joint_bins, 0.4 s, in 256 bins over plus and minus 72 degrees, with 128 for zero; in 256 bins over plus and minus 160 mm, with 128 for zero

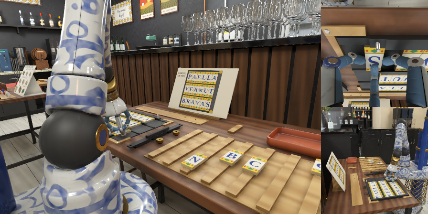R joints -35 21 20 119 -32 37 19, 359 308 -2, 25 0 -97, 48 87 12, 23, tips 0 -30 132, 23 14 132, -2 1 128. Torso joints 389. Base. Camera -63 -344 291, 68 69 -25, 70 -71 -4

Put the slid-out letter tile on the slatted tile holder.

131 125 128 132 129 126 125 14 128 128 128 128 127 128 128 128 128 128 128 128 128
